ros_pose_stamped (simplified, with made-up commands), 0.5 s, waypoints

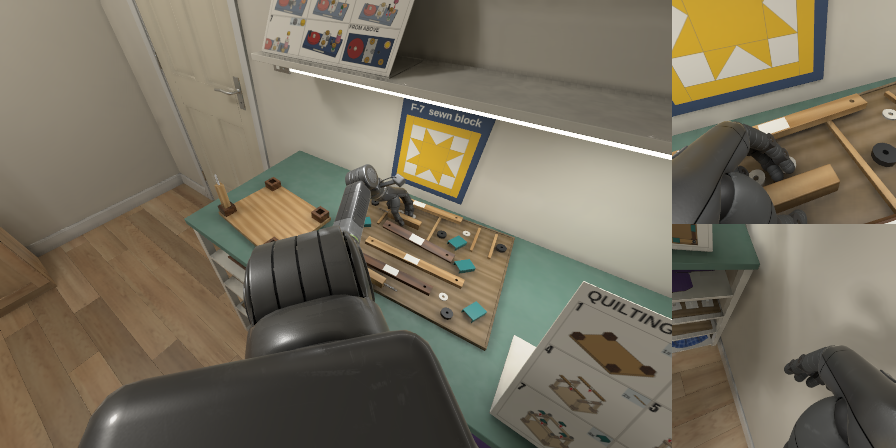R 277 -376 204, -25 4 -97, 95 -16 -26, 96, tips 15 -12 123, 21 106 124, 4 106 125, -13 107 122, -28 104 102. L 347 675 28, 34 -36 -87, -73 -68 0, 35, tips 15 -21 124, 23 -72 125, 7 -72 125, -10 -40 66, -22 -39 59. Base. Head 79 44. Camera 7 81 622, 14 71 -69, 98 -19 0
right_pose: {position: {x: 0.2770, y: -0.3762, z: 0.2040}, orientation: {x: -0.758, y: -0.640, z: 0.083, w: 0.099}}
right_gripper: {position: 0.0960}
right_thumb: {thumb_x: 0.0150, thumb_y: -0.0121, thumb_z: 0.1231}
right_index: {index_x: 0.0211, index_y: 0.1057, index_z: 0.1242}
right_middle: {middle_x: 0.0040, middle_y: 0.1063, middle_z: 0.1253}
right_ring: {ring_x: -0.0125, ring_y: 0.1067, ring_z: 0.1216}
right_little: {little_x: -0.0281, little_y: 0.1044, little_z: 0.1022}
left_pose: {position: {x: 0.3466, y: 0.6751, z: 0.0278}, orientation: {x: 0.886, y: -0.385, z: 0.237, w: 0.102}}
left_gripper: {position: 0.0355}
left_thumb: {thumb_x: 0.0149, thumb_y: -0.0214, thumb_z: 0.1243}
left_index: {index_x: 0.0234, index_y: -0.0719, index_z: 0.1254}
left_middle: {middle_x: 0.0066, middle_y: -0.0719, middle_z: 0.1254}
left_ring: {ring_x: -0.0100, ring_y: -0.0402, ring_z: 0.0659}
left_little: {little_x: -0.0216, little_y: -0.0393, little_z: 0.0595}
base: {forward: 0.0000, left: 0.0000, turn_left: 0.000}
head: {pan: 1.379, tilt: 0.764}

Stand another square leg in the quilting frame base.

right_pose: {position: {x: 0.2767, y: -0.3765, z: 0.2033}, orientation: {x: -0.758, y: -0.639, z: 0.083, w: 0.098}}
left_pose: {position: {x: 0.3475, y: 0.6757, z: 0.0270}, orientation: {x: 0.887, y: -0.384, z: 0.236, w: 0.100}}
left_gripper: {position: 0.0174}
left_thumb: {thumb_x: 0.0150, thumb_y: -0.0292, thumb_z: 0.1243}
left_index: {index_x: 0.0234, index_y: -0.0616, index_z: 0.1255}
left_middle: {middle_x: 0.0066, middle_y: -0.0617, middle_z: 0.1254}
left_ring: {ring_x: -0.0101, ring_y: -0.0403, ring_z: 0.0655}
left_little: {little_x: -0.0214, little_y: -0.0392, little_z: 0.0597}
base: {forward: 0.0002, left: -0.0002, turn_left: 0.000}
